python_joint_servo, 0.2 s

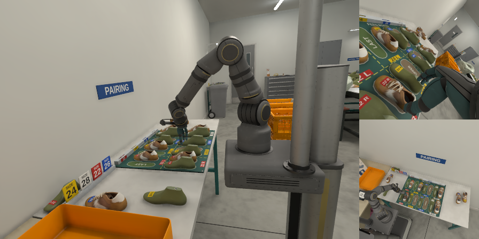R joints -50 20 -48 127 -32 46 117, 389 -81 126, 1 0 -100, 0 -100 0, 58, tips 12 3 104, 17 74 105, 3 75 105. Torso joints 587. Base. Camera 150 776 464, 27 -93 -24, -96 -25 -9
arm.servo_j([-0.871, 0.345, -0.844, 2.223, -0.557, 0.799, 2.046])
arm.gripper.move(0.058)
arm.move_thumb(0.012, 0.003, 0.104)
arm.move_index(0.017, 0.074, 0.105)
arm.move_middle(0.003, 0.075, 0.105)
torso.move(0.587)
base.move(0.000, 0.000, 0.000)

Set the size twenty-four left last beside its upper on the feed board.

arm.servo_j([-0.994, 0.371, -0.748, 2.161, -0.465, 0.940, 2.156])
arm.move_thumb(0.012, 0.003, 0.105)
